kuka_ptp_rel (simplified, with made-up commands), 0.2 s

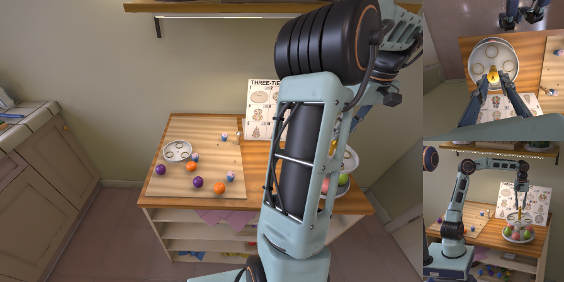R joints 7 29 -58 83 26 81 114, 377 -365 253, 1 0 -100, 0 100 0, 28. Torso joints 327. Base. Camera 2 123 620, 73 -12 -67, -15 -99 0

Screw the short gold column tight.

PTP_REL {A1 -2.75, A2 2.25, A3 -5.47, A4 0.10, A5 3.25, A6 1.14, A7 21.62}
GRIP(0.0)
